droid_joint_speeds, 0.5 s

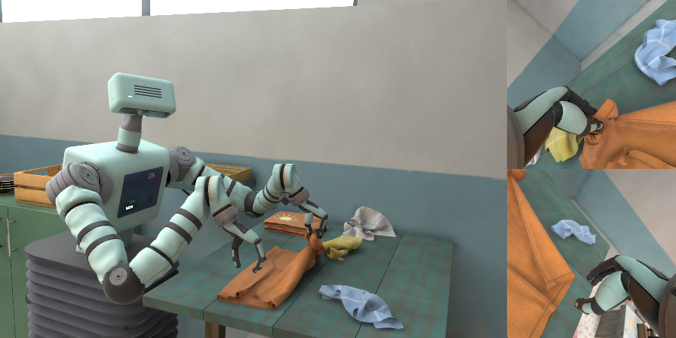R joints 58 29 -24 118 83 -146 106, 535 -117 904, 1 0 -100, 100 0 1, 36, tips 13 15 104, 18 64 105, 3 63 105. L joints 64 35 -25 99 74 -135 107, 618 182 903, 0 0 -100, -94 -34 0, 0, tips 13 -30 105, 18 -42 105, 4 -41 105. Torso joints 163. Base. Camera 985 -1119 1324, -40 90 -16, 91 41 3

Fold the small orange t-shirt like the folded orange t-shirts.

[0.14, 0.10, -0.03, 0.06, 0.27, -0.15, 0.25, 0.56, 0.000, 0.000, 0.000, 0.000, 0.000, 0.000, 0.000, 0.000, 0.000, 0.08, 0.03, 0.04, 0.07, 0.18, -0.20, 0.15, 1.00, 0.000, 0.000, 0.000, 0.000, 0.000, 0.000, 0.000, 0.000, 0.000, -0.030, 0.000, 0.000, 0.000]
